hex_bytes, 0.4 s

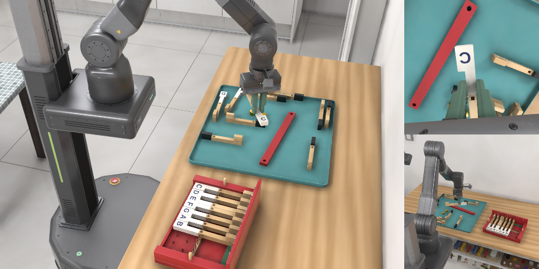R 163 838 1152, 0 100 1, -98 0 -20, 12. Base. Camera 965, 0 63 78, 100 1 0

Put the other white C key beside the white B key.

BD9ABE8078057FDDC6FFB800800800
